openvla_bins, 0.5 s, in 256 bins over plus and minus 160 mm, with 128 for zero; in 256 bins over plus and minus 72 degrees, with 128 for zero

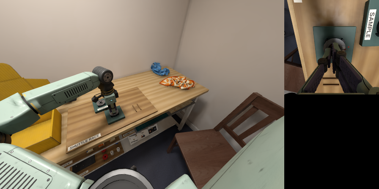R -180 97 592, 0 76 65, -48 -57 67, 2. Base. Camera 538, 0 -76 -65

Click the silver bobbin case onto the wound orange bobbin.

128 132 131 128 128 128 1 128 128 128
